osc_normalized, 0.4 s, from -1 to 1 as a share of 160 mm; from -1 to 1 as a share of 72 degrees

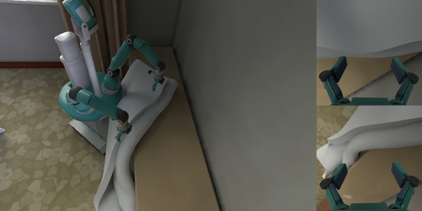R 542 -175 769, 0 0 -100, 0 100 0, 96. L 434 340 753, 0 0 -100, 0 100 0, 96. Camera 952 -527 1841, -29 53 -80, 79 60 11

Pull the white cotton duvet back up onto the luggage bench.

[0.004, -0.027, -0.026, 0.000, 0.000, 0.035, -1.00, 0.023, -0.060, -0.010, -0.010, 0.012, 0.042, -1.00]
